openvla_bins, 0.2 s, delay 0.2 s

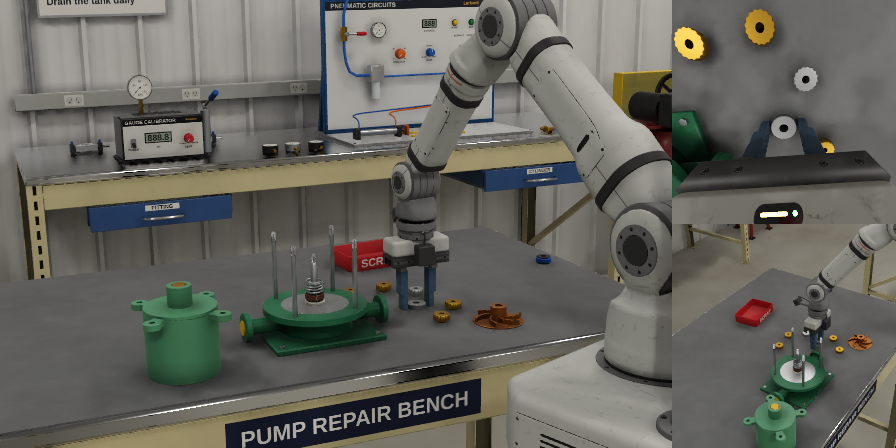R 146 140 1719, 3 97 23, 93 -11 35, 41. Camera 544, -2 -97 -23

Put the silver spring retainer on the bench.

128 126 127 128 128 128 120
